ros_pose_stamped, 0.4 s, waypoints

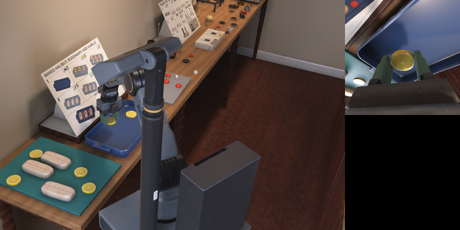R 554 -95 971, 0 0 -100, 0 -100 0, 48. Base. Camera -683 676 1993, 61 -56 -56, -64 -76 6
pose: {position: {x: 0.5543, y: -0.0949, z: 0.9713}, orientation: {x: -1.000, y: 0.002, z: 0.001, w: 0.001}}
gripper: {position: 0.0477}
base: {forward: 0.0000, left: 0.0000, turn_left: 0.000}

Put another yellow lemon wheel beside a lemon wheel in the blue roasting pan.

pose: {position: {x: 0.5651, y: -0.2448, z: 0.9626}, orientation: {x: -0.977, y: -0.211, z: 0.000, w: 0.000}}
gripper: {position: 0.0433}
